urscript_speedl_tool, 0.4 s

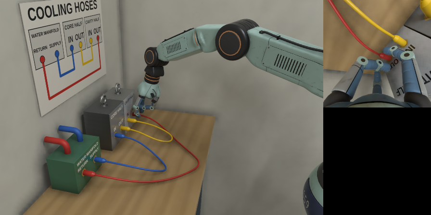R -74 504 1047, -23 97 6, -94 -24 23, 33, tips 0 24 116, 21 13 147, -22 13 147. Base. Camera 565, 0 41 91, 100 0 0

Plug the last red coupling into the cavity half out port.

speedl(in_tool([0.000, -0.012, -0.152, 0.00, 0.00, 0.00]), a=5)
rq_move(195)
set_thumb([0.000, 0.000, 0.000])
set_index([0.000, 0.000, 0.000])
set_middle([0.000, 0.000, 0.000])
set_base([0.000, 0.000, 0.000])
